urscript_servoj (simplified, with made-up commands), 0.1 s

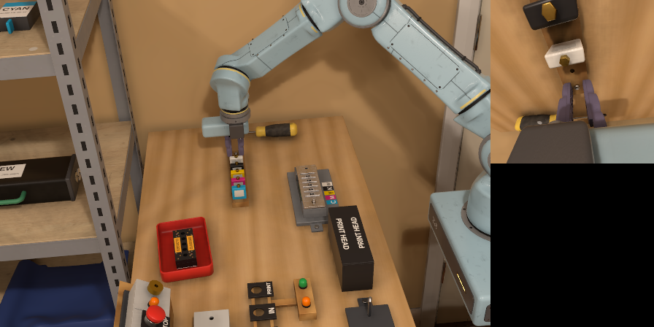R joints 42 50 28 83 -44 63 -113, 595 -257 886, 0 0 -100, 100 0 0, 15. Torso joints 496. Base. Camera 592 1047 1755, -1 -82 -57, -100 5 -7
servoj([0.7325, 0.8691, 0.4905, 1.4552, -0.7635, 1.0953, -1.9753])
rq_move(201)
set_torso([0.496])
set_base([0.000, 0.000, 0.0000])

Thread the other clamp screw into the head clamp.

servoj([0.7288, 0.8748, 0.4889, 1.4464, -0.7650, 1.0991, -1.9768])
rq_move(210)
